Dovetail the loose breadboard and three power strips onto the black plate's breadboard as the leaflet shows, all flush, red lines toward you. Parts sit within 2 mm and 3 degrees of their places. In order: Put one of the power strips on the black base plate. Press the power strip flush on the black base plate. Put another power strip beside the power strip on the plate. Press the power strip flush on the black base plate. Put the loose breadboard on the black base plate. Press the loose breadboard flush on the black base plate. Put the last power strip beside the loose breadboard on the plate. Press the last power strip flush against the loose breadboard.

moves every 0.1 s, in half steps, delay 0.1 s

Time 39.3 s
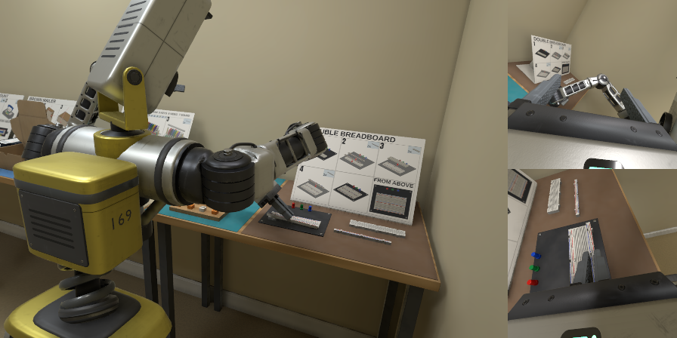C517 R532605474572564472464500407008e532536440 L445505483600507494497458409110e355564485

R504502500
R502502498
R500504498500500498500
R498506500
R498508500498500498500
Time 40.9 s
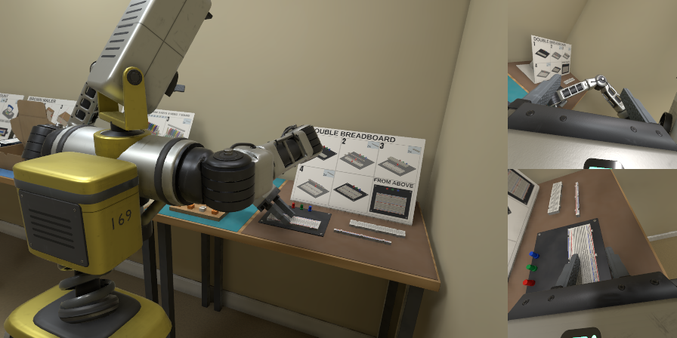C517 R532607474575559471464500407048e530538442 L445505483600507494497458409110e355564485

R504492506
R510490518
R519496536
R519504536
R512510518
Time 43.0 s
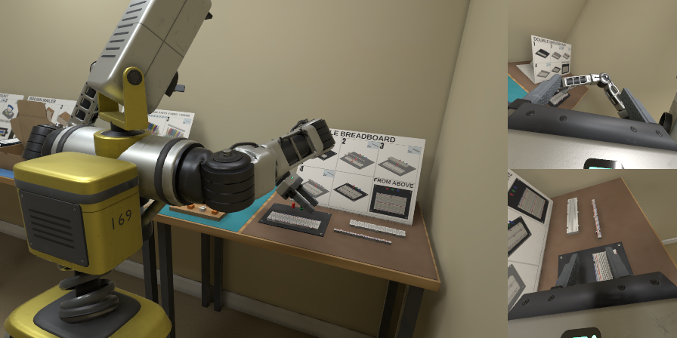C517 R554598479575559470463500407048e537533436 L445505483600507494497458409110e355564485

R604500488500502498500
R604500488e523498476
R602502488500502498500e523512476
R602504488e522524478
R592514488e520536482
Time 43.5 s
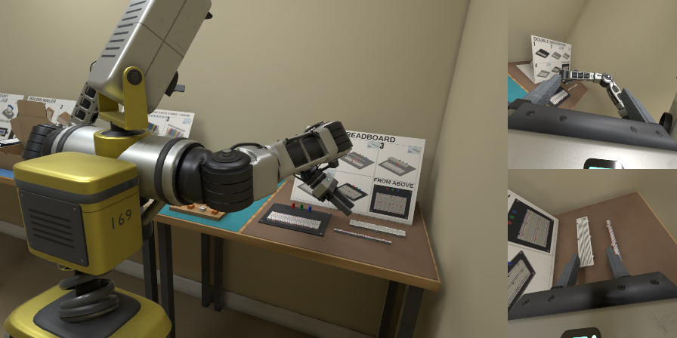C517 R582598476575558468461500408048e545534429 L445505483600507494497458409110e355564485

R576520492498500498500e510538488
R550526495
R524528499
R506520500
R500510500
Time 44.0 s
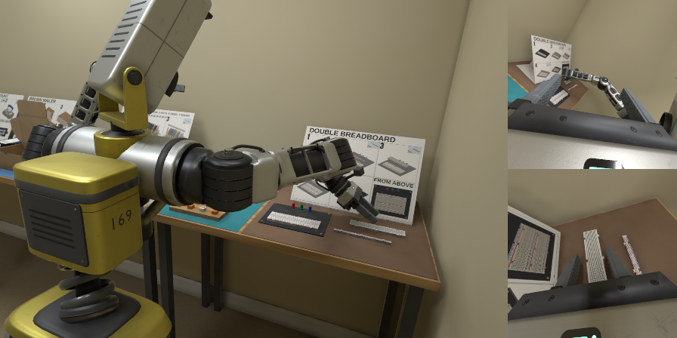C517 R599603474575557467460500408048e547543427 L445505483600507494497458409110e355564485

R498502502
hold
hold
hold
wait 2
R500510500
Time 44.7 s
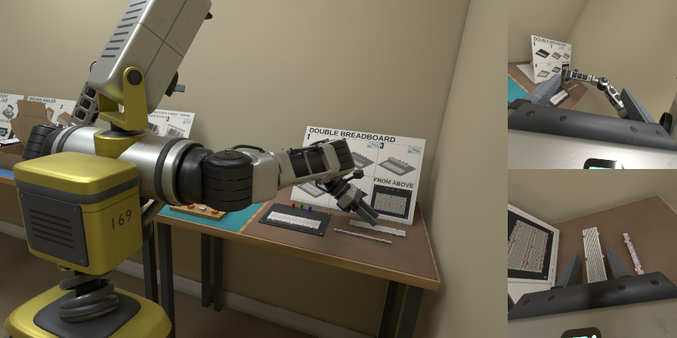C517 R599605474575557467460500408048e547543427 L445505483600507494497458409110e355564485

R502522500502500500500
R502524500
R500518500
R500508500
hold
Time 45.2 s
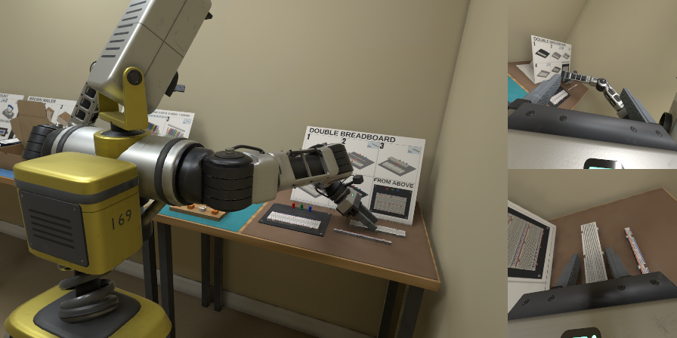C517 R599609474575557468460500408048e546546428 L445505483600507494497458409110e355564485

hold
hold
R500500500500500500460
R500500500500500500460
R500500500500500500460
R500500500500500500490
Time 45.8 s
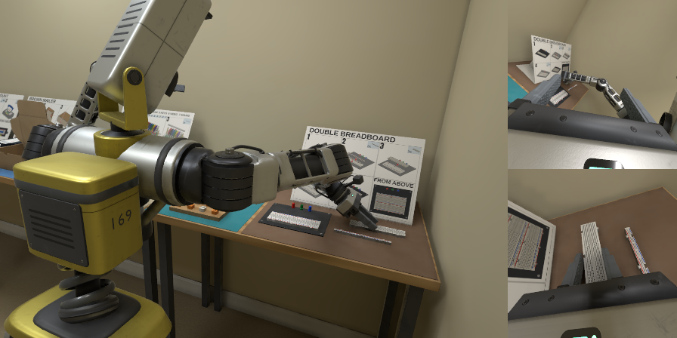C517 R599609474575557468460501408034e546546428 L445505483600507494497458409110e355564485

R500496500500500500490
R496478502500500500490
R488458504
R460450511500500502500
R428456518
R407470526500498502500
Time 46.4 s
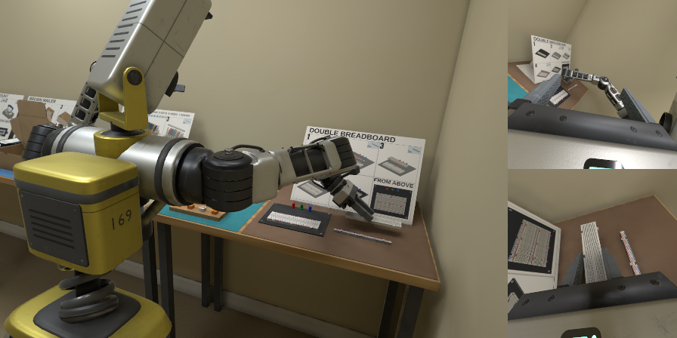C517 R593601476575558468461500408034e547541427 L445505483600507494497458409110e355564485

R401486528500498502500
R401496528
R399498528502500504500
R399500526
R399502526500498502500
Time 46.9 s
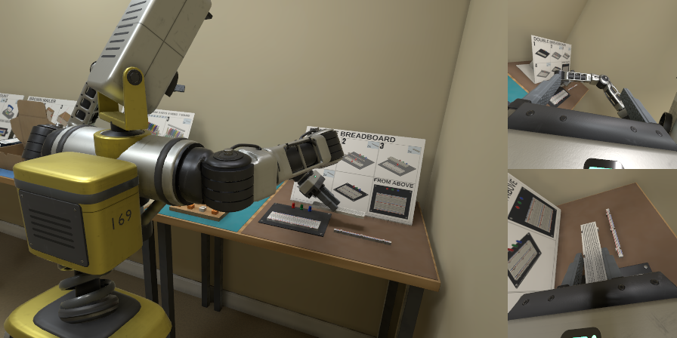C517 R567598483574560470462500408034e541538433 L445505483600507494497458409110e355564485

R399504528500498502500
R403508528
R417514522500500502500
R436522517500498502500
R462524509
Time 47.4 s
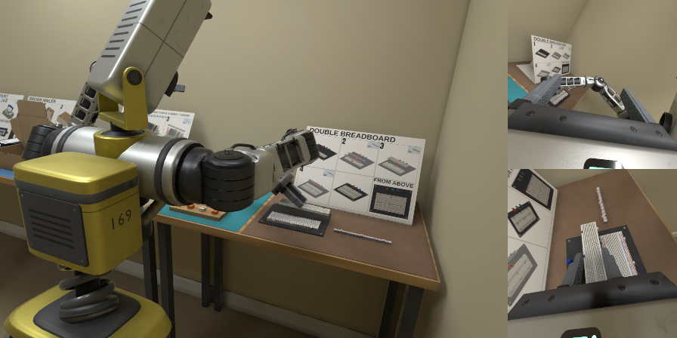C517 R542600490573561470463500407034e529541443 L445505483600507494497458409110e355564485

R484522506
R498514502
hold
hold
hold
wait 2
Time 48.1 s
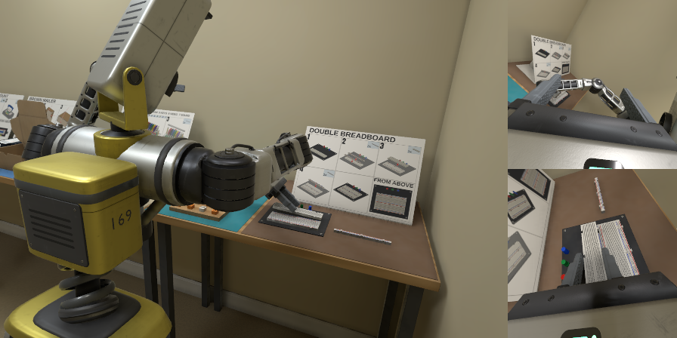C517 R538604491573562471463500407034e526544445 L445505483600507494497458409110e355564485

hold
R500502502
R500504504
R498506500
R498506496502500500500
R500504496
R504502498
